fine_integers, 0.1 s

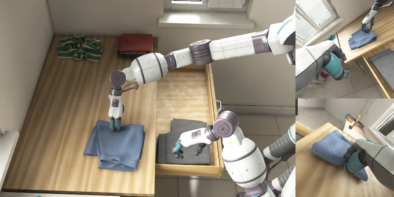R 875 -123 141, 3 15 -99, 16 98 15, 3, tips 24 51 150, 31 75 154, 5 74 154. L 550 165 330, 0 0 -100, -100 0 0, 45, tips 22 -25 153, 30 -91 154, 6 -91 155. Base. Camera 749 1031 1618, -2 -67 -74, -100 1 1
87539,-12321,14104,2564,31037,2370,272,2367,5089,15046,3074,7451,15425,546,7351,15381,55017,16543,32984,22158,-22251,55,4492,2158,-2542,15332,2984,-9055,15439,554,-9094,15464,0,0,0

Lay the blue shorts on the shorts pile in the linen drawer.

87523,-12579,14322,2555,30906,3229,0,2463,7322,14107,2953,5400,14604,603,6414,14971,55058,16550,32959,22156,-22249,52,4508,2175,-2548,15333,2981,-9059,15437,559,-9052,15460,3,5,1
